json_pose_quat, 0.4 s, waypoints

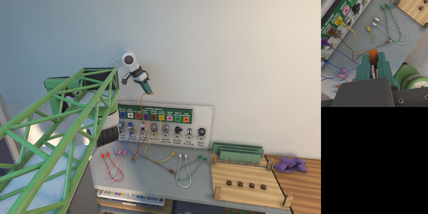R 694 -185 539, 16 -44 -88, -82 -55 13, 15. Base. Camera -387 -212 930, 91 -4 -42, -4 -100 0
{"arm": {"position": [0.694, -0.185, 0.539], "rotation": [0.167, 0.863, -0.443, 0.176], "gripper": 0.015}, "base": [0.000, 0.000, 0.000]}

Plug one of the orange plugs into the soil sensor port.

{"arm": {"position": [0.769, -0.117, 0.553], "rotation": [0.271, 0.745, -0.514, 0.327], "gripper": 0.000}}
